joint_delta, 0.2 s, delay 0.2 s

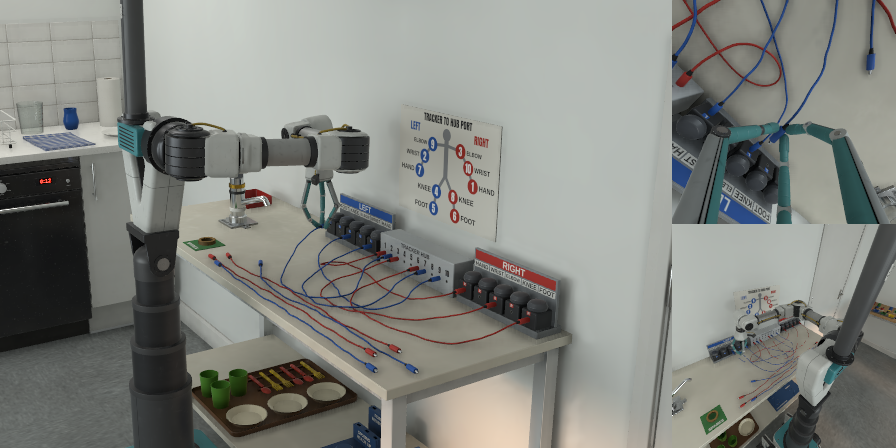R joints 88 16 -93 102 81 -82 -25, 556 95 99, 9 8 -99, -37 93 4, 9, tips 0 -15 198, 7 5 198, -8 5 198. Torso joints 387. Base. Camera -711 -2017 838, 51 81 -29, 85 -53 0

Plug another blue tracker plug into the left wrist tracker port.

R468509486415467525513491t500511496i496491497m501494499 B500500500
